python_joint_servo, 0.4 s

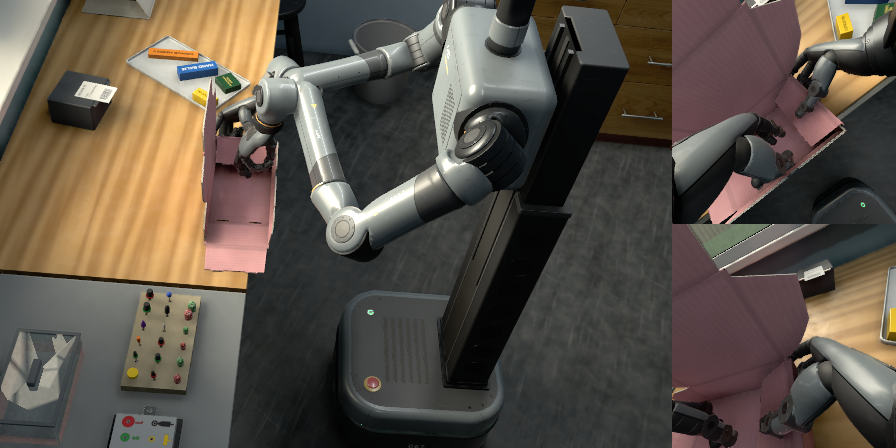R joints 3 40 -23 106 50 -39 64, 564 -165 810, 7 82 -57, 93 -26 -26, 49, tips 19 2 124, 27 90 125, 6 44 71, -13 40 63. L joints 42 15 -57 99 36 -98 71, 465 -81 850, -46 -3 -89, -89 5 46, 34, tips 26 -55 117, 29 -106 123, 6 -106 125, -12 -32 89. Torso joints 656. Base. Camera 446 1206 2095, -8 -67 -74, -99 -1 11
right.servo_j([0.044, 0.699, -0.408, 1.854, 0.875, -0.685, 1.118])
right.gripper.move(0.049)
right.move_thumb(0.019, 0.002, 0.124)
right.move_index(0.027, 0.090, 0.125)
right.move_middle(0.006, 0.044, 0.071)
right.move_ring(-0.013, 0.040, 0.063)
left.servo_j([0.739, 0.255, -0.992, 1.725, 0.636, -1.714, 1.234])
left.gripper.move(0.034)
left.move_thumb(0.026, -0.055, 0.117)
left.move_index(0.029, -0.106, 0.123)
left.move_middle(0.006, -0.106, 0.125)
left.move_ring(-0.012, -0.032, 0.089)
torso.move(0.656)
base.move(0.000, 0.000, 0.000)

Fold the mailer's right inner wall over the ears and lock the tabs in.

right.servo_j([0.044, 0.697, -0.410, 1.844, 0.874, -0.678, 1.110])
right.gripper.move(0.047)
right.move_thumb(0.017, 0.004, 0.124)
right.move_index(0.028, 0.089, 0.125)
right.move_middle(0.006, 0.044, 0.072)
right.move_ring(-0.013, 0.041, 0.064)
left.servo_j([0.693, 0.298, -0.960, 1.730, 0.611, -1.480, 1.123])
left.move_thumb(0.026, -0.056, 0.117)
left.move_index(0.029, -0.105, 0.124)
left.move_middle(0.006, -0.107, 0.124)
